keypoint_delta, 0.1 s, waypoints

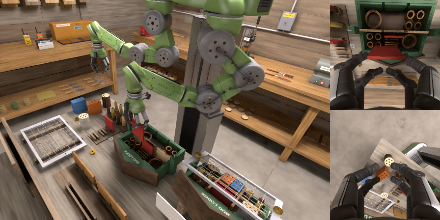R -388 518 1154, 1 100 0, 99 -1 -13, 25, tips 18 -21 146, 18 21 147, -18 21 147, -18 -20 147. L -101 553 659, -2 100 0, 73 1 -69, 74, tips 18 46 146, 18 -44 147, -18 -11 141, -18 10 141. Base. Camera 1581, 4 57 82, 100 -7 0

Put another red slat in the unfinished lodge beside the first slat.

R500500500494501502503501499t500500500i500500500m500500500r500500500 L527565482494499509515501490t500476497i500534493m500500500r500500499 B500500500
